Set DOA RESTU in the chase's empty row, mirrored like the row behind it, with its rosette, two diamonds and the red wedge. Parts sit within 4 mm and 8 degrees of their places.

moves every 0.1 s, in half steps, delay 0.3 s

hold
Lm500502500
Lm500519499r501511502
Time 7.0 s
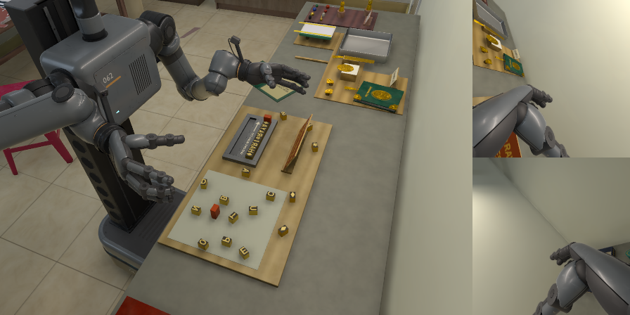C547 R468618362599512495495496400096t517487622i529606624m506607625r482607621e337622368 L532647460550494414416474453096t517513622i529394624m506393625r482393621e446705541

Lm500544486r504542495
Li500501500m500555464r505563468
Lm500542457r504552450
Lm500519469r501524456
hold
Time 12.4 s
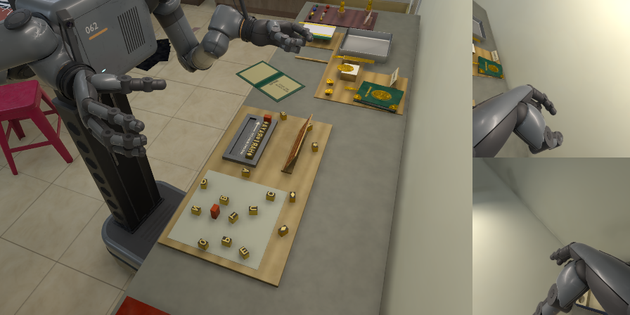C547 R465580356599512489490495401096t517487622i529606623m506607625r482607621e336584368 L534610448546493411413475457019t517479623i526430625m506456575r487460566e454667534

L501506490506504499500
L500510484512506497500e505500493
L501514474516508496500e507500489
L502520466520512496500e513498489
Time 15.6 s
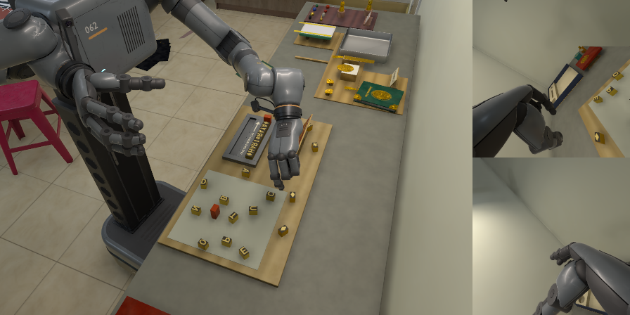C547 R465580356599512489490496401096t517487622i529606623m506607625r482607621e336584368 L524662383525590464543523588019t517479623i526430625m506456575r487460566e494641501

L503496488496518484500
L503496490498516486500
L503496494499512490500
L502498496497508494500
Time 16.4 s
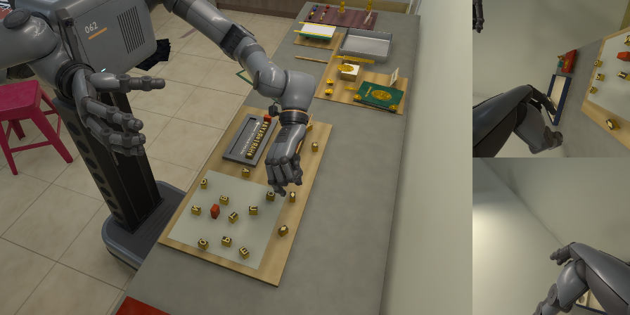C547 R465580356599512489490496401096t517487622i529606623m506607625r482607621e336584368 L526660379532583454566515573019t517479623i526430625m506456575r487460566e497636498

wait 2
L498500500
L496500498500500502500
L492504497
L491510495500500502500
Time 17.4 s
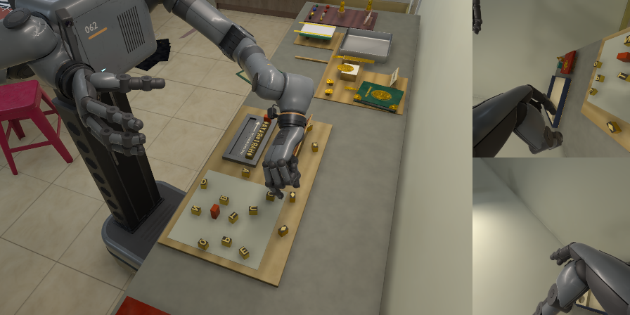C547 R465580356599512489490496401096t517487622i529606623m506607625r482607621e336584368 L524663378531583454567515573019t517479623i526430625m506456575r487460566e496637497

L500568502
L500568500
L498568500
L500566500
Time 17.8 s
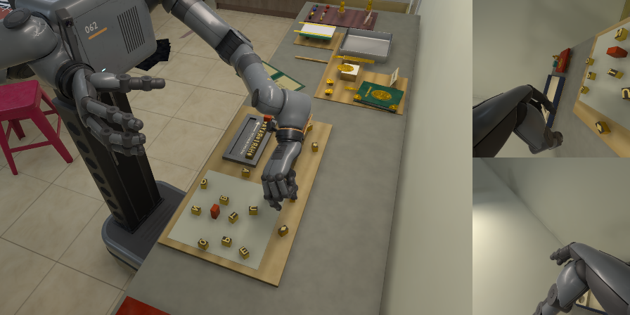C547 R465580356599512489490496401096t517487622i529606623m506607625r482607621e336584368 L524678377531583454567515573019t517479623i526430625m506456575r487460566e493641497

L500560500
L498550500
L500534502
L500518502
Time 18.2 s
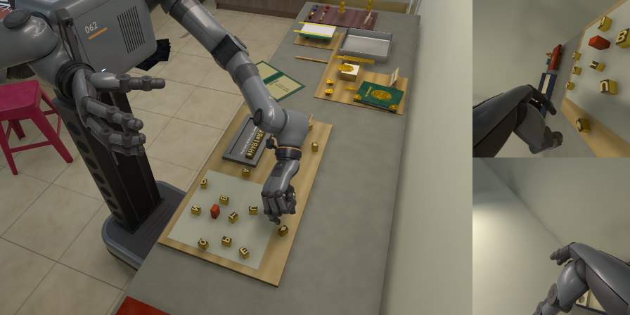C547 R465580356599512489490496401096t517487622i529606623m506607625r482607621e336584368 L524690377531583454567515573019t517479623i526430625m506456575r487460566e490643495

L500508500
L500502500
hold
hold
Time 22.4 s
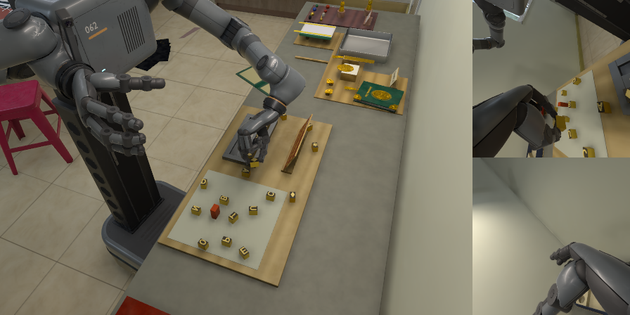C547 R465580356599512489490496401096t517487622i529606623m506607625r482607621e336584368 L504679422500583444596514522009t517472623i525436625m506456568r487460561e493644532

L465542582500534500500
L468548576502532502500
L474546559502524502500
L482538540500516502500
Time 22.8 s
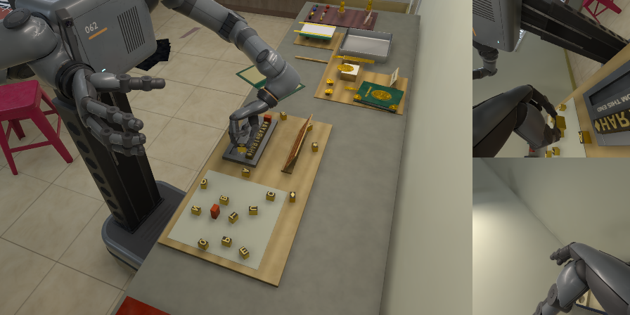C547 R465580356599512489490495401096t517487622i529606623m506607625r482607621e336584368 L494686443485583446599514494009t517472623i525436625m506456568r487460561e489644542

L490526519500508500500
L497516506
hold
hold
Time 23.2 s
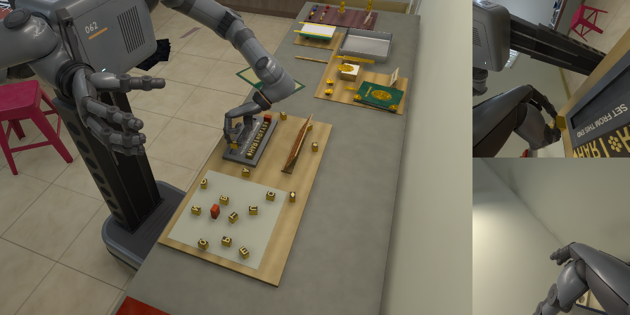C547 R465580356599512489490496401096t517487622i529606623m506607625r482607621e336584368 L491693451479583448598515484009t517472623i525436625m506456568r487460561e487645546

hold
L498504498507502505500
L496508496511502507500
L498514496509502505500
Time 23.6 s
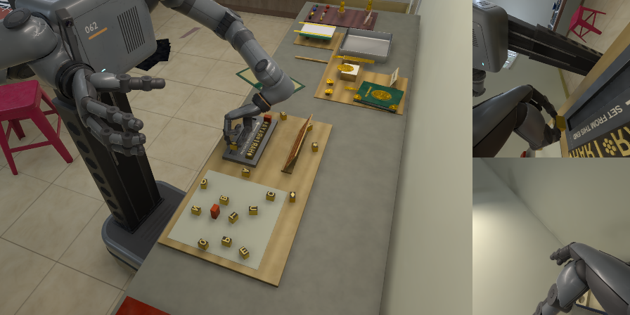C547 R465580356599512489490496401096t517487622i529606623m506607625r482607621e336584368 L491694451478583449598516484009t517472623i525436625m506456568r487460561e487645546

L500518500
L500514500
L500510500
L500508500
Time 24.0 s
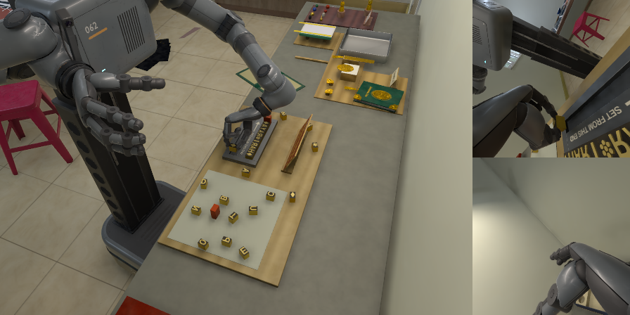C547 R465580356599512489490496401096t517487622i529606623m506607625r482607621e336584368 L490697450475585454597520484009t517472623i525436625m506456568r487460561e488646543

L500508500
L500506500
hold
hold
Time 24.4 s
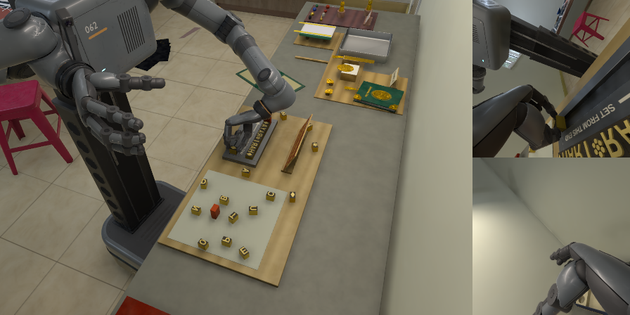C547 R465580356599512489490496401096t517487622i529606623m506607625r482607621e336584368 L490699450475585454597520484009t517472623i525436625m506456568r487460561e487646542

hold
L498502500498498500500
L498506498496496500500
L498506498
Lt501497500r500499499
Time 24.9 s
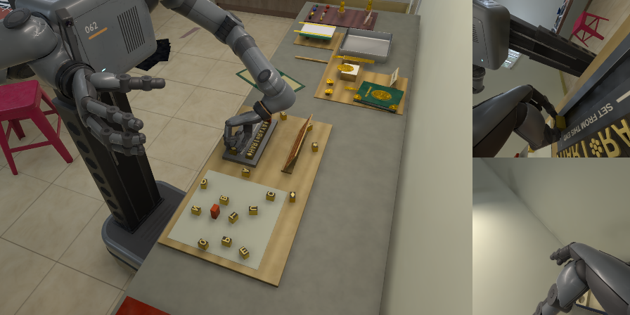C547 R465580356599512489490496401096t517487622i529606623m506607625r482607621e336584368 L490700450475585453597520484009t517472623i525436625m506456568r487460561e487647542

Lt501499500i500501500r500499500
L500500498t500501500i500499500r500501500
Lt500501500i500498500r500501501
Lt500502500i500498500
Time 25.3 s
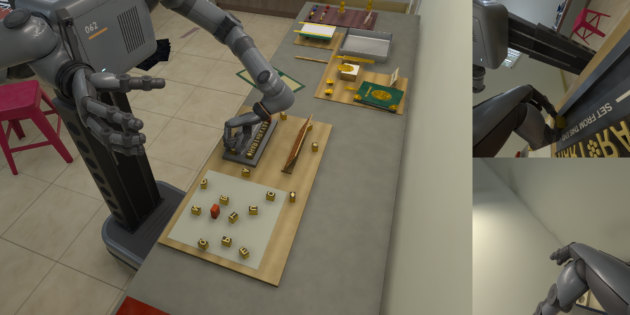C547 R465580356599512489490496401096t517487622i529606623m506607625r482607621e336584368 L490701450476584452597520485010t516472624i525436625m506456568r487459560e486647543

Lt500503500i500498500
Lt500506500i500494500m500500501r500500501
Lt501507500m500500504r500500503
Lt501507500i500497499m500500505r500500504
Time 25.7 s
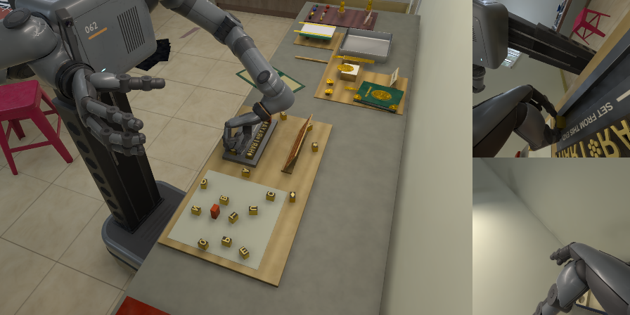C547 R465580356599512489490496401096t517487622i529606623m506607625r482607621e336584368 L490701450476584452597519485012t516474623i525434625m506456568r487460561e486647542

Lt501506500m500500504
Lm500500503r500500502
L500492502r500500502
L500482500t502503501e509490505
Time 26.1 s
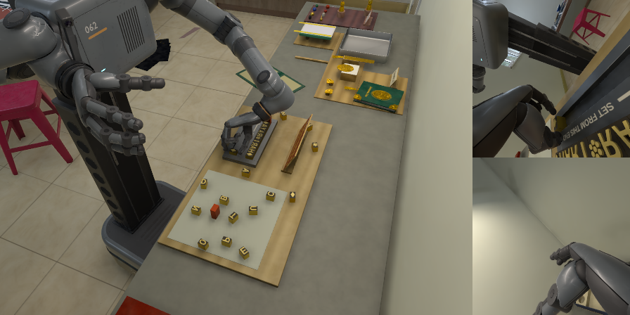C547 R465580356599512489490496401096t517487622i529606623m506607625r482607621e336584368 L490700450476584452597519485020t516479623i526430625m506456573r487460565e486647542

L498470498502498500500t501499501
L496462496504494500500t500496500
L493472491506486499500
L490486485510478497500
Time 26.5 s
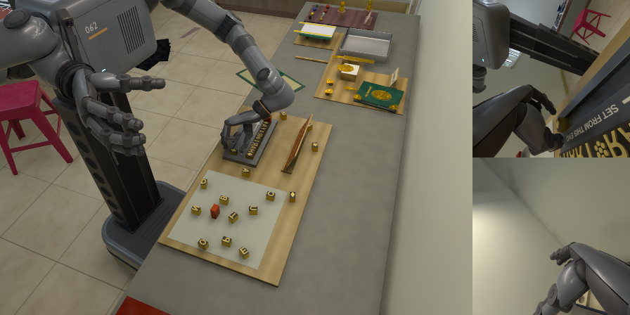C547 R465580356599512489490496401096t517487622i529606623m506607625r482607621e336584368 L490696450477585452597519487022t518482624i526430624m506456575r487460567e488645544

L486496481513474495500
L484500480518470496500t500499500
L486498479518468498500
L486498479516468498500
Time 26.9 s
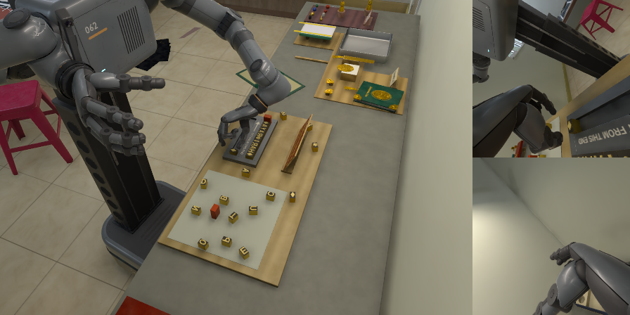C547 R465580356599512489490496401096t517487622i529606623m506607625r482607621e336584368 L487693446487589457598517505019t517479623i526430624m506456575r487460567e487645546

L485498477516468498500
L485498477518470498500
L485500477518470500500
L487500477516468502500
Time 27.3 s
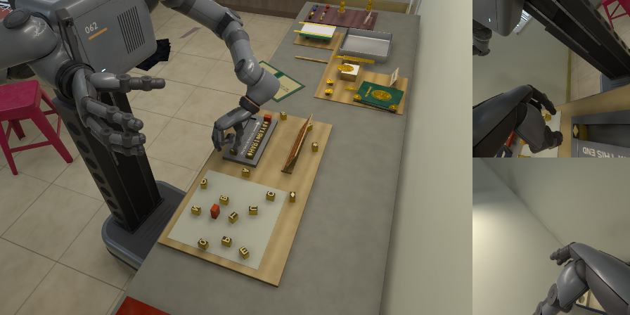C547 R465580356599512489490496401096t517487622i529606623m506607625r482607621e336584368 L485693442498595468594513531019t517478623i526430624m506456575r487460567e486645546

L486498479517468504500
L486498479517468504500
L488500479517468504500
L490500479517468506500
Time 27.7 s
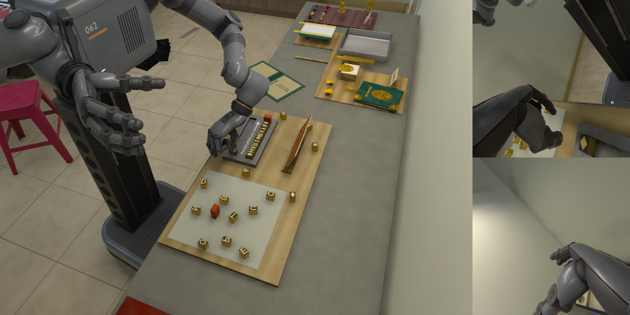C547 R465580356599512489490496401096t517487622i529606623m506607625r482607621e336584368 L482693438502598479586509551019t517478623i526430624m506456575r487460567e486647544

L488500479515468506500
L488500479515468508500
L488502479515470510500
L492502479515470510500
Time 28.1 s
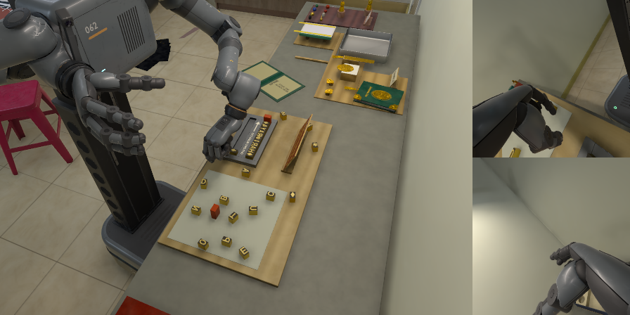C547 R465580356599512489490496401096t517487622i529606623m506607625r482607621e336584368 L479693433501600494568504573019t517478623i526430624m506456575r487460567e485650540

L490500481513468511500
L490500481513468511500
L490502481513468511500
L490500481511468513500
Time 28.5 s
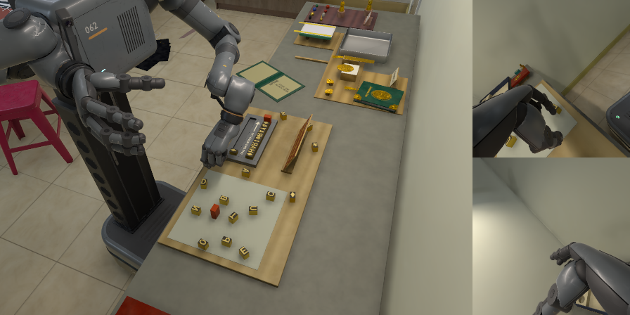C547 R465580356599512489490496401096t517487622i529606623m506607625r482607621e336584368 L477693429494600503551500586019t517478623i526430624m506456575r487460567e484652535

L490500483510468515500
L492502483509470513500
L490502483509470513500
L490502483508468515500
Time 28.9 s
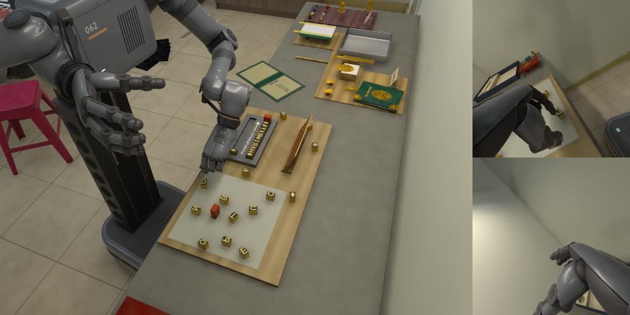C547 R465580356599512489490496401096t517487622i529606623m506607625r482607621e336584368 L474694426482598510529496596019t517478623i526430624m506456575r487460567e481655531

L490502483506468517500
L490504485506470515500
L493510487504474514500
L495514490503480510500
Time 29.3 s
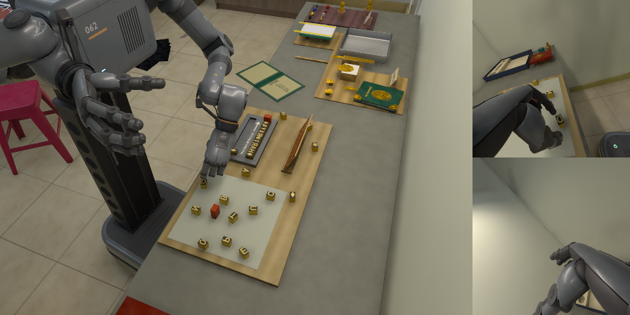C547 R465580356599512489490496401096t517487622i529606623m506607625r482607621e336584368 L471694421467594510503491600019t517478623i526430624m506456575r487460567e477659529

L495514494503488506500
L498510496500494504500
L498506498
hold
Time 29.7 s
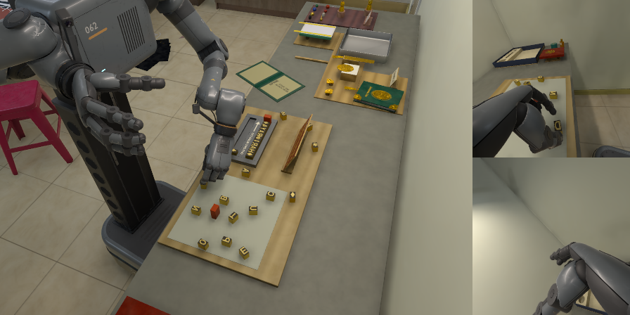C547 R465580356599512489490496401096t517487622i529606623m506607625r482607621e336584368 L470696419460591507491488599019t517478623i526430624m506456575r487460567e473661528

hold
hold
L500508500500500498500
L498516498
L498522498
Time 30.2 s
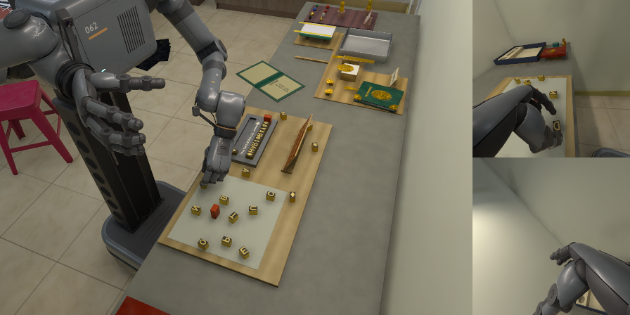C547 R465580356599512489490496401096t517487622i529606623m506607625r482607621e336584368 L470697419459591506491489599019t517478623i526430624m506456575r487460567e473661528

L500522500
L502516500
L500510500
L500506500
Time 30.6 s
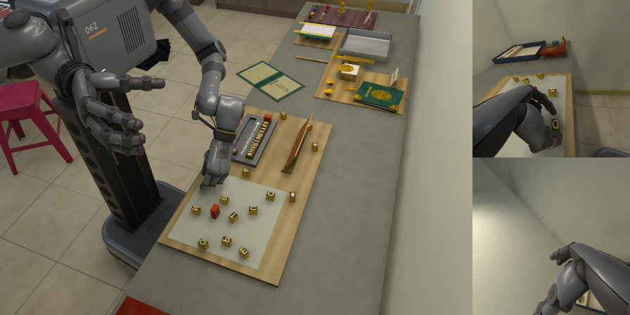C547 R465580356599512489490496401096t517487622i529606623m506607625r482607621e336584368 L470701419460591507491489599019t517478623i526430624m506456575r487460567e472662528

hold
hold
Lt500498500i500501500
Lt500496500i500503500
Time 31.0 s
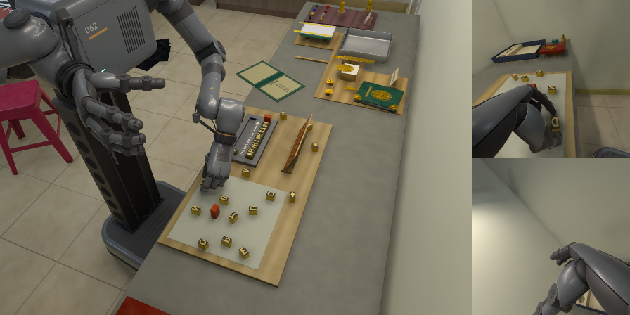C547 R465580356599512489490496401096t517487622i529606623m506607625r482607621e336584368 L470703419460591506491489599018t517478623i526430624m506456575r487460567e471662528

Lt500496500
Lt500496500i500503500
Lt500496500i500503500
Li500503500
Lt500497500i500503500
Lt500501500i500499500
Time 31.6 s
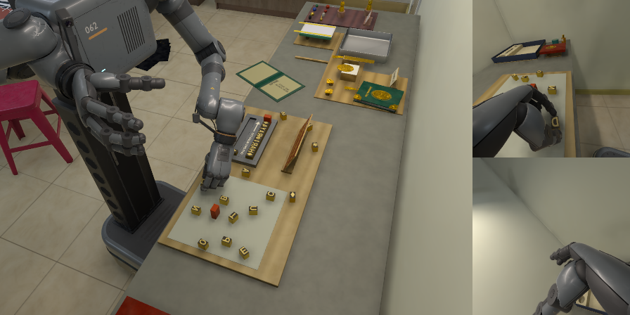C547 R465580356599512489490496401096t517487622i529606623m506607625r482607621e336584368 L470703419460591506491489599012t517474623i525433624m506456575r487460567e471662528

Lt500497499i500503499m500500499r500500499
Lt500496499m500500497r500500497
hold
L500490502m500500497r500500497
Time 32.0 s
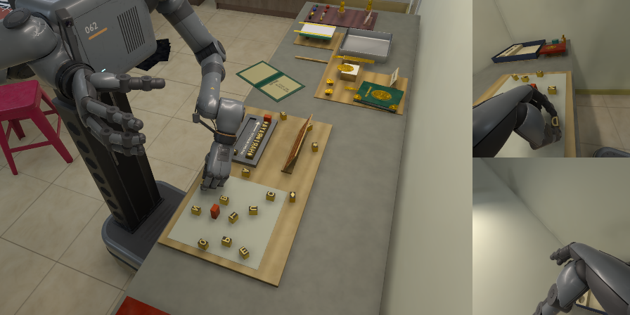C547 R465580356599512489490496401096t517487622i529606623m506607625r482607621e336584368 L470703419460591506491489599010t517472623i525434624m506456575r487460567e471662528

L502474504500496500500m500500497r500500497
L507452511500490500500m500500497
L512436519500482500500r500499498
L517434530500472500500m500500498
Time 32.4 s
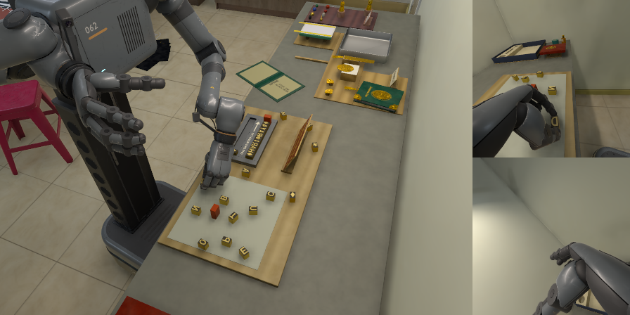C547 R465580356599512489490496401096t517487622i529606623m506607625r482607621e336584368 L470699419460591506488489599009t517471623i525435624m506456570r487460562e472662528

L520442538500466500500
L520460540500464500500
L522480540500462500500e458508537
L522494540500462500500
